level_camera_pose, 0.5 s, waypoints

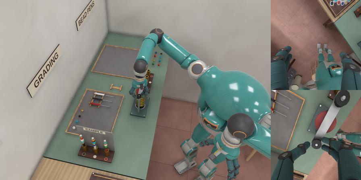R 37 1032 862, 0 100 0, 96 0 30, 30, tips 0 -24 146, 12 23 147, -12 23 146. L 308 777 345, 0 100 0, -54 0 84, 126, tips 0 75 145, 12 -74 147, -12 -74 147. Base. Camera 1222, 1 75 66, 100 -2 0
R509758466500600500596500530030t500500500i500500500m500500500 L577694336500600500446500584126t500500500i500500500m500500500 B500500500

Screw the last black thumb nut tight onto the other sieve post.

R510758465500600500555500584030t500501500
